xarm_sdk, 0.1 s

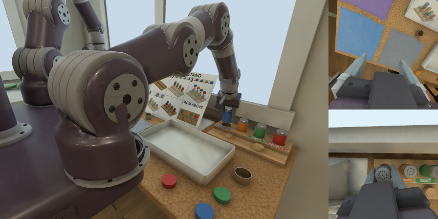R 697 -123 96, 48 9 -87, 19 -98 0, 41. L 362 433 245, 8 2 -100, 18 -98 0, 94. Base. Camera -31 -401 393, 67 65 -37, 70 -71 2
right.set_servo_cartesian([696.9, -123.0, 96.3, 179.9, -29.2, 11.3])
right.set_gripper_position(373)
left.set_servo_cartesian([361.8, 432.8, 245.3, -179.9, -4.9, 10.2])
left.set_gripper_position(850)
base.move(0.0, 0.0, 0.0)

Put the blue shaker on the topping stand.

right.set_servo_cartesian([703.8, -121.5, 91.8, 179.8, -29.8, 11.4])
right.set_gripper_position(313)
left.set_servo_cartesian([361.4, 432.8, 245.4, -179.9, -4.9, 10.2])
